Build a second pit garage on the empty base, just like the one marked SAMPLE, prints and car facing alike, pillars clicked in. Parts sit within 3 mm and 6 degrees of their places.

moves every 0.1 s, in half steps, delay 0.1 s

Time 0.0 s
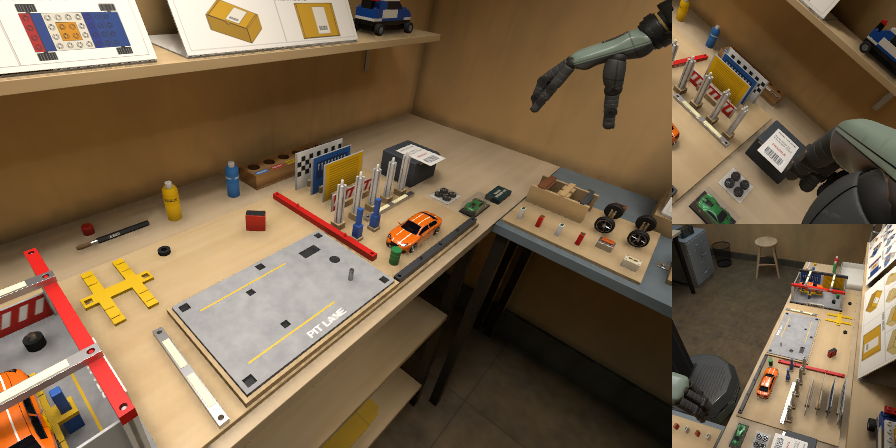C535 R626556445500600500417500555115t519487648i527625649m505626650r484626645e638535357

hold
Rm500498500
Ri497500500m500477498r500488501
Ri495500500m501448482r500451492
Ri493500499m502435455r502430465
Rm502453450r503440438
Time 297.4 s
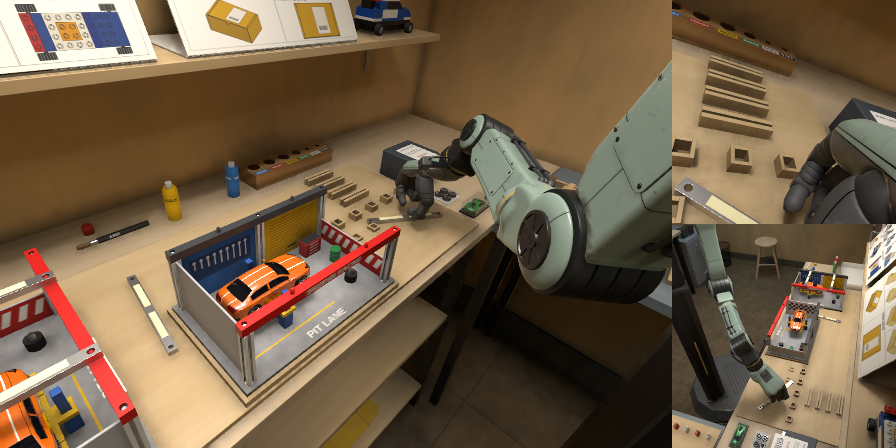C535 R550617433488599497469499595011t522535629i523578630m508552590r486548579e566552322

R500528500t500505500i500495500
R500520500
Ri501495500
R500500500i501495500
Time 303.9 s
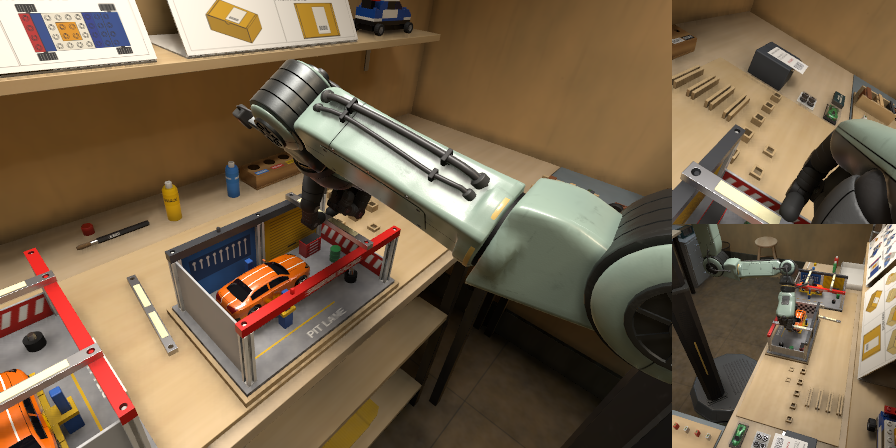C535 R504590378489599509567501575002t523540628i524569630m508554576r486552567e560537293

Rt500505498i501495497
Rt500502499i500498499
R500500500t500499500i500501500
hold
Rt500499500i500501500
Rt500499500i500501500
Rt500496500i499503500
Rt500492502i499509500m500499504r500499504
R500498500t500494500i499507500m500499507r500497507
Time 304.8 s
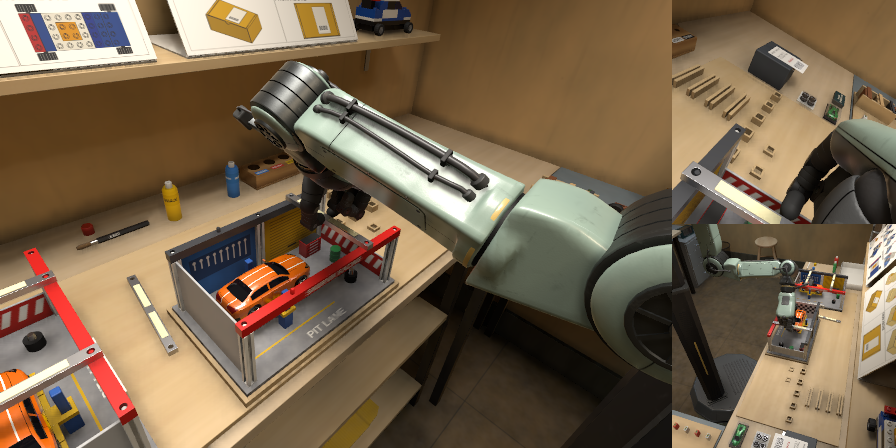C535 R504590377489599509567501575005t522538628i524571630m508554576r486552567e560537293

R499484498t500498500m500500507r500497509
R496470497500496500500t500502499m500500507r500498508
R487476495500484500500t500502500m500500507
R479488493499472498500r500500503
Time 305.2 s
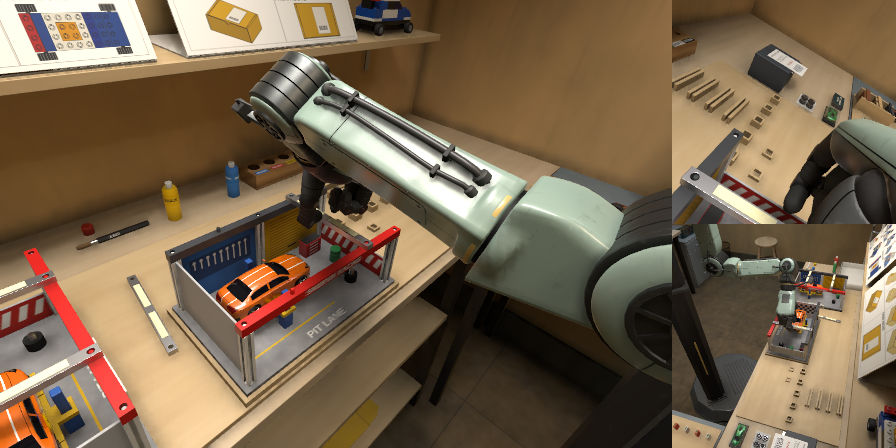C535 R504587377489599509566501575013t522533629i523578631m508553584r486548576e560537293

R474496492500466500500m500500503
R471500492500464500500
R471500490500464500500
R471498490501462502500
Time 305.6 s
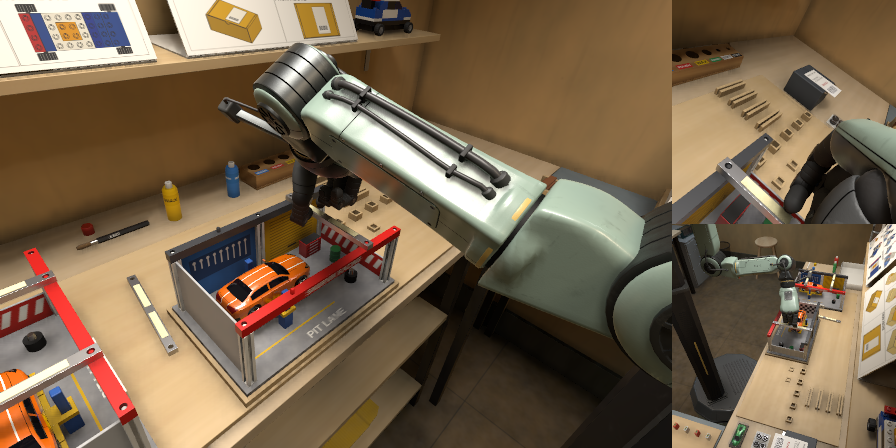C535 R498585375489599505546500589011t522535629i523578631m508553589r486548579e563537291

R471500490501462502500
R472500489500464500500
R471500492500464500500m500500501
R471500492499464503500
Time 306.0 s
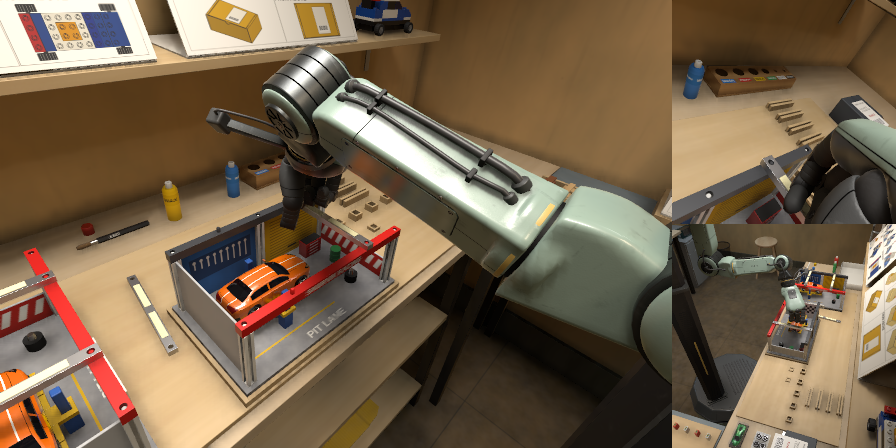C535 R493585373488599503522500598011t522535629i523578631m508553589r486548579e565537289

R471500490499464503500
R472500489500462500500
R473500491500462500500
R471500492501464502500
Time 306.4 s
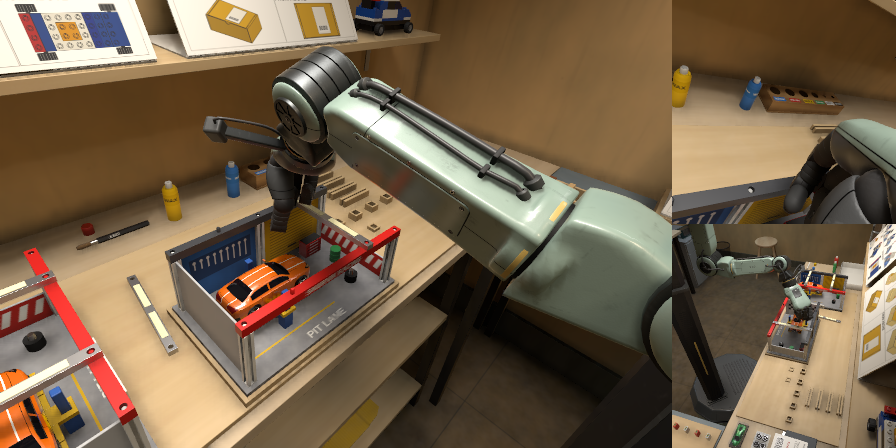C535 R485585371488599498490501600011t522535629i523578631m508552590r486548579e566537288

R471500490501464502500
R471502490498464501500
R471500492498464501500
R471498492501464502500
